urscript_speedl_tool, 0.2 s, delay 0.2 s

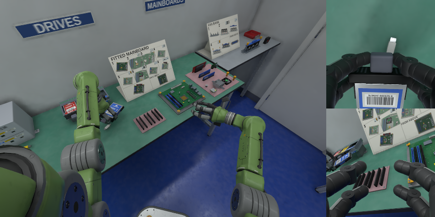R 172 553 476, -79 20 57, 59 48 65, 34, tips 19 -25 147, 18 25 147, -18 25 146, -18 -25 147. L -308 619 454, 0 100 1, -92 0 40, 21, tips 19 19 145, 18 -18 146, -18 -42 146, -18 43 146. Base. Camera 1569, 0 76 65, 100 0 0

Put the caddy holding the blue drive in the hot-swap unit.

speedl(in_tool([0.000, 0.000, 0.000, 0.00, 0.00, 0.00]), a=5) # right
rq_move(186) # right
set_thumb([0.000, 0.000, 0.000]) # right
set_index([0.000, 0.000, 0.000]) # right
set_middle([0.000, 0.000, 0.000]) # right
set_ring([0.000, 0.000, 0.000]) # right
speedl(in_tool([-0.010, -0.005, 0.004, -0.04, 0.00, -0.53]), a=5) # left
rq_move(242) # left
set_thumb([0.000, 0.000, 0.000]) # left
set_index([0.000, 0.000, 0.000]) # left
set_middle([0.000, 0.000, 0.000]) # left
set_ring([0.000, 0.000, 0.000]) # left
set_base([0.000, 0.000, 0.00])
